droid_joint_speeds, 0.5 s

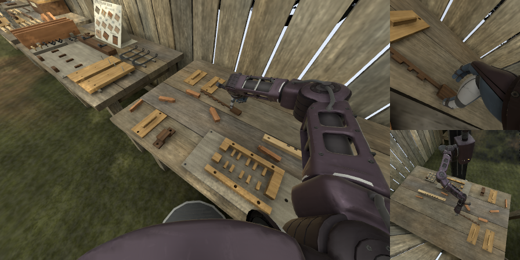R joints 88 36 -109 75 55 -72 99, 621 -257 53, 0 0 -100, 67 -74 0, 49, tips 12 8 105, 20 70 105, 5 70 106, -8 33 56, -18 33 50. Torso joints 647. Base. Camera 124 -8 538, 58 -4 -82, -7 -100 0

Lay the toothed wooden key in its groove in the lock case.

[-0.14, -0.06, -0.01, -0.12, -0.08, 0.09, 0.04, 0.48, 0.001, 0.012, -0.001, 0.000, -0.007, 0.000, 0.000, -0.009, -0.001, 0.000, 0.000, 0.000, 0.000, 0.000, 0.000, -0.001, 0.000, 0.000, 0.000]
